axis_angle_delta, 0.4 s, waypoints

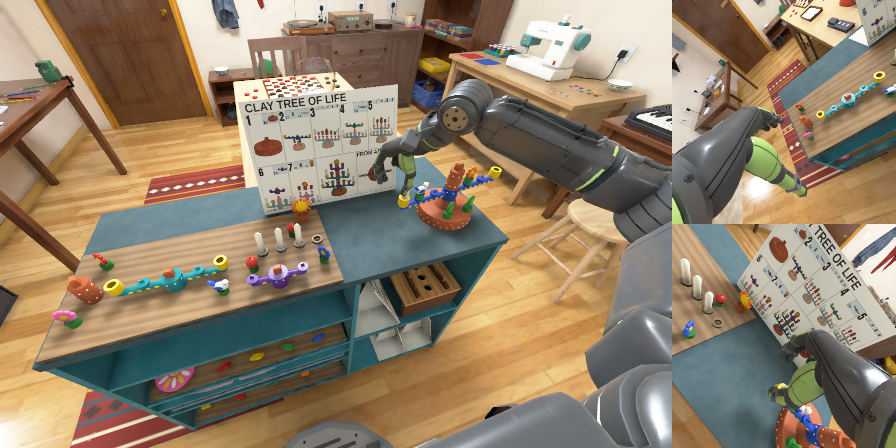R 528 -296 171, -2 -3 -100, 93 37 -3, 48, tips 15 15 124, 24 78 125, 7 79 125, -10 40 66, -21 39 59. L 376 398 265, 1 0 -100, -100 0 -1, 96, tips 15 12 123, 21 -106 124, 4 -106 125, -13 -107 122, -28 -104 102. Base. Camera 98 -24 535, 67 -21 -71, -30 -95 0

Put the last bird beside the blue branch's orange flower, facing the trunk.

right position: -1.6 12.2 -2.5; rotation: 0.02 -0.01 1.00 28.9; thumb: 0.0 0.0 0.0; index: 0.0 0.0 0.0; middle: 0.0 0.0 0.0; little: -0.1 0.0 0.0
left position: 0.0 0.0 0.0
base: 0.0 0.0 0.0
